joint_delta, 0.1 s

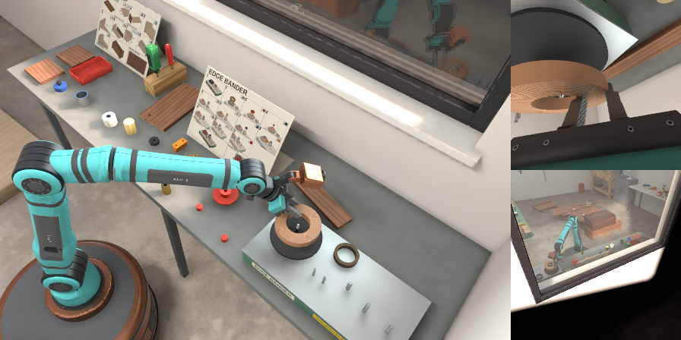R joints 48 9 93 -3 37 4, 617 -623 137, 42 -51 -75, 77 64 0, 28. Base. Camera -23 -933 1175, 51 38 -77, 62 -79 2

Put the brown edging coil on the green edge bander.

R499501507495492503491 B500500500
